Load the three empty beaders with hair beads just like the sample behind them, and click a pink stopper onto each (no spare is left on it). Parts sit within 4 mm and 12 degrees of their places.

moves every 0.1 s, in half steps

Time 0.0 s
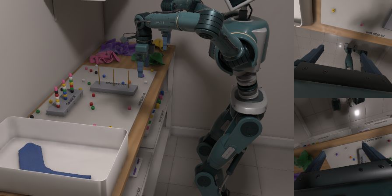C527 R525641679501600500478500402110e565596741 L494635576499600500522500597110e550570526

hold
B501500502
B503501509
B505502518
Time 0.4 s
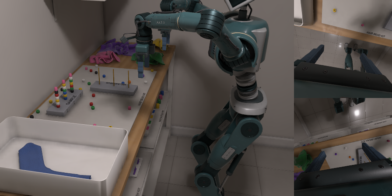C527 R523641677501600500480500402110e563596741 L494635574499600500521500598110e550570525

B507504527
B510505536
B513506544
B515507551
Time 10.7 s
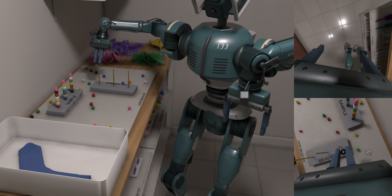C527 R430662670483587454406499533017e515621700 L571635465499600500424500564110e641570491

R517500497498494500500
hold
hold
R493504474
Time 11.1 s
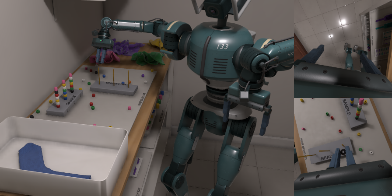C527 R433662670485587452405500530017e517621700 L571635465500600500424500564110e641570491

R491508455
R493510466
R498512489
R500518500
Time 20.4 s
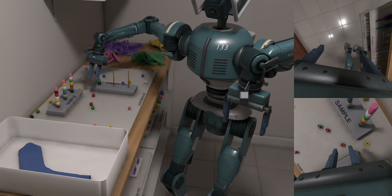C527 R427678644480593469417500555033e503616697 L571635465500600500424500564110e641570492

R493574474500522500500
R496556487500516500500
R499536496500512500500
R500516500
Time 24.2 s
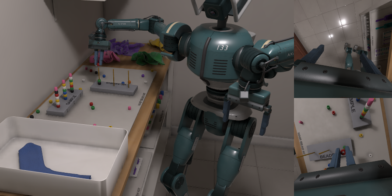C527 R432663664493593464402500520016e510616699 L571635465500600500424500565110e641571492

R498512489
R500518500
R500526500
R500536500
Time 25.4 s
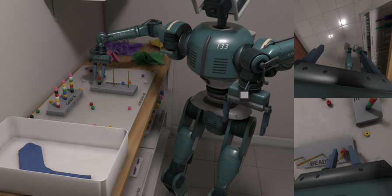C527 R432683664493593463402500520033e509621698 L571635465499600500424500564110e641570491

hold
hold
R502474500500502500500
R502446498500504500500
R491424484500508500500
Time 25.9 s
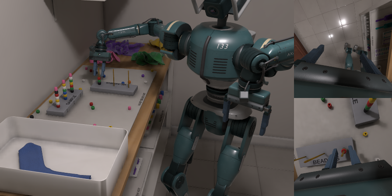C527 R432677664492593464402500521033e510619699 L571635465499600500424500564110e641570491

R474414466500512500500e478480496
R452420454498512498500e450486486
R432432452498514498500e431486478
R416452450500514500500e419488467
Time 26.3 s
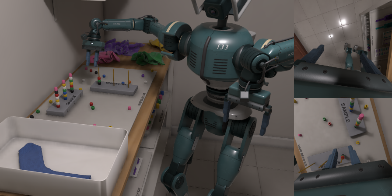C527 R422660655489593464405501531033e500615696 L571635465499600500424500564110e641570492

R410472449500512500500e414496460
R407490446500512502500
R404510448500514502500
R408530449500514500500
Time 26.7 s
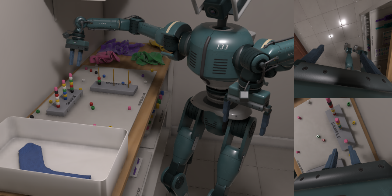C527 R402657643485593465408500540033e481614685 L571635465499600500424500564110e641570492

R414546450500514500500
R420560451500514502500
R428570453502514502500
R438578455502512502500
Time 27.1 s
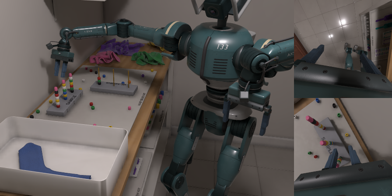C527 R385669632482593467413501549033e467615670 L571635465499600500424500564110e641570492

R446582456500512502500
R457578463500512502500
R469568469502510500500
R480550480502508500500
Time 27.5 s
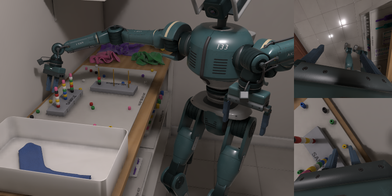C527 R375686623480593469417501556033e458619656 L571635465499600500424500564110e641570492

R486530487
R495514495500502502500
R498504500
hold
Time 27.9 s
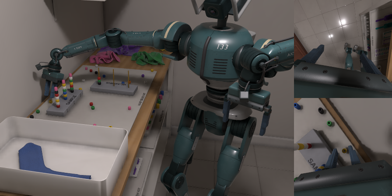C527 R374690621479593469418500558033e457621653 L571635465499600500424500564110e641570492

R500500500
R500504500
R500526502
R499548504
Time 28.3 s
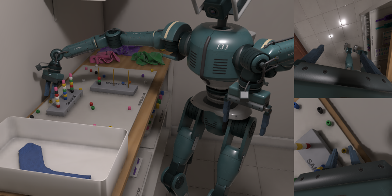C527 R373691622478593469418500558033e457622652 L571635465499600500424500564110e641570492

R497540504
R498520500500500500474
hold
hold
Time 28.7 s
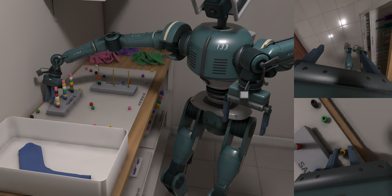C527 R373698622479593469418500558024e456625650 L571635465499600500424500564110e641570492

hold
hold
hold
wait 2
R504478509500498500500
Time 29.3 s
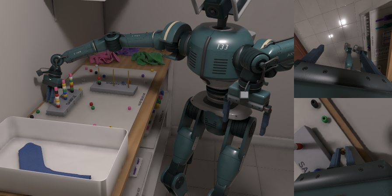C527 R373698622479593469418500558016e456625650 L571635465499600500424500564110e641570492

R511454518500496500500
R518434534500492500500
R523426546500488500500
R531428557500486500500
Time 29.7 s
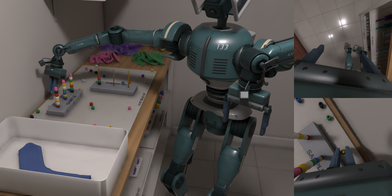C527 R377685629480593468415500553016e460619660 L571635465500600500424500564110e641570492

R536438562500486500500
R545448568500488500500
R554454568500488498500
R560462565500486498500e553490562
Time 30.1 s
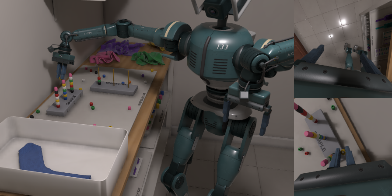C527 R386672643483593467410500545016e470614674 L571635465500600500424500564110e641570492

R567470562500486500500e559494563
R574476560500486500500e565496560
R578480557500486498500
R581484551500488498500
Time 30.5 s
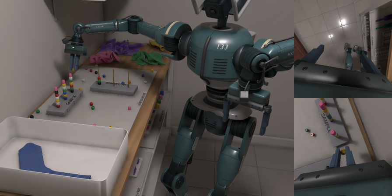C527 R400667655486593465407499536016e484613687 L571635465499600500424500564110e641570492

R586486548500488500500
R587486542500486500500
R588488538498486498500e575502533
R580492530498488498500
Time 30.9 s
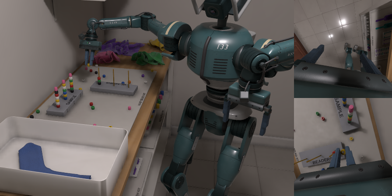C527 R421663666490593464403500525016e502611696 L571635465500600500424500564110e641570492

R567496522500490498500
R549498512
R530498504500496500500
R514500501
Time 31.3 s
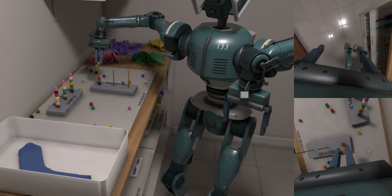C527 R432663669492593464402500521016e512611699 L571635465499600500424500564110e641570491

hold
hold
hold
R496502479
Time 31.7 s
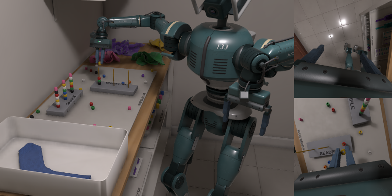C527 R433663669492593463402500520016e512611699 L571635465499600500424500564110e641570491

R492506460
R492510470
R498512489
R500518500
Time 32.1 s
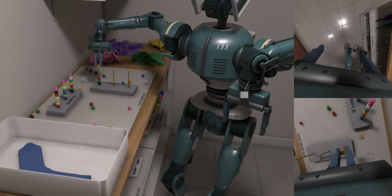C527 R432665664493593463402500520016e510611699 L571635465499600500424500564110e641570491

R500524502
R500530500
R500536500e498514500 Le498500500
R500542500
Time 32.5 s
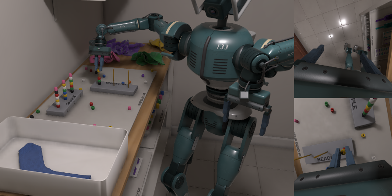C527 R432672664493593463402500520016e510612699 L571635465500600500424500564110e641570492

R498542500
R500532500
R500520500500500500517
R500510500
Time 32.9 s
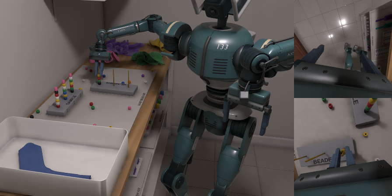C527 R432678664493593463402500520020e509614699 L571635465499600500424500564110e641570492

hold
hold
hold
hold
R502488519
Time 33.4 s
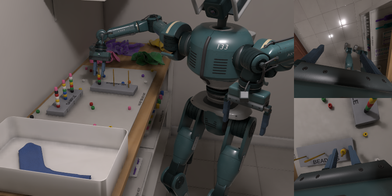C527 R432679664493593463402500520033e509614699 L571635465499600500424500564110e641570492

R500472539
R482450547
R459438541e467496491
R437442510
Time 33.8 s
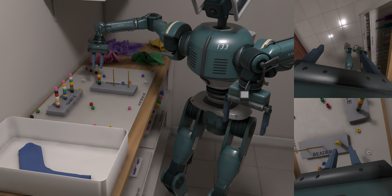C527 R428669673493593463402500520033e507613698 L571635465499600500424500564110e641570492

R422454480
R417466457
R420476441
R424486432
